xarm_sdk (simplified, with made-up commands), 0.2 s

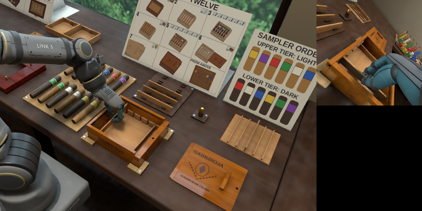R 338 -62 44, 1 1 -100, -2 -100 -1, 0, tips 13 33 104, 20 44 106, 6 45 105. Base. Camera -89 -425 656, 63 33 -71, 53 -85 8
arm.set_servo_cartesian([337.5, -62.3, 44.4, -179.2, -0.5, -1.2])
arm.set_gripper_position(0)
arm.move_thumb(12.5, 32.6, 104.0)
arm.move_index(20.2, 44.2, 105.8)
arm.move_middle(6.0, 44.9, 105.2)
base.move(0.0, 0.0, 0.0)

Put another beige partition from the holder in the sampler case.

arm.set_servo_cartesian([337.7, -62.4, 40.8, -179.2, -0.5, -1.4])
arm.move_thumb(13.8, 43.3, 100.3)
arm.move_index(18.4, 37.9, 103.1)
arm.move_middle(5.2, 39.0, 102.4)
